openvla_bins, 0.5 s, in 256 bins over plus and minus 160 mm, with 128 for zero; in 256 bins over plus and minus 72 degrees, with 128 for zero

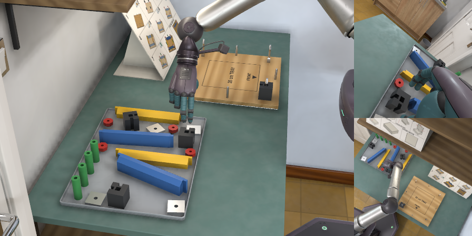R 35 -18 1510, 1 83 56, -17 56 -81, 57, tips 15 11 124, 24 82 126, 7 83 125, -10 40 66, -21 40 60. Base. Camera 1755, 0 -82 -57

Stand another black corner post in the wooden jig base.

124 146 137 129 128 128 150 128 128 128 128 128 128 128 128 128 128 128 128 128 128 128 128 128 128
